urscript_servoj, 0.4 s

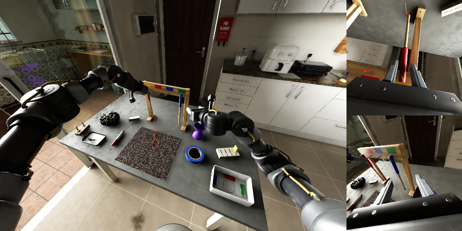R joints 46 24 -37 120 -50 -72 -89, 636 -121 283, 91 23 -35, 23 -97 -4, 60. L joints 92 21 -86 53 -49 -5 93, 828 173 275, 64 -32 -70, 44 90 -1, 32. Torso joints 759. Base. Camera 135 -1 663, 76 -1 -65, -1 -100 0
servoj([0.8076, 0.4268, -0.6387, 2.0952, -0.8770, -1.2504, -1.5605]) # right
rq_move(115) # right
servoj([1.5993, 0.3649, -1.4954, 0.9192, -0.8534, -0.0889, 1.6283]) # left
rq_move(180) # left
set_torso([0.759])
set_base([0.000, 0.000, 0.0000])

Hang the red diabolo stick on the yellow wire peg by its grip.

servoj([0.8080, 0.4236, -0.6373, 2.0968, -0.8834, -1.2539, -1.5570]) # right
servoj([1.5989, 0.4210, -1.4768, 1.0241, -0.8738, -0.1260, 1.6611]) # left
set_base([0.000, 0.000, 0.0006])
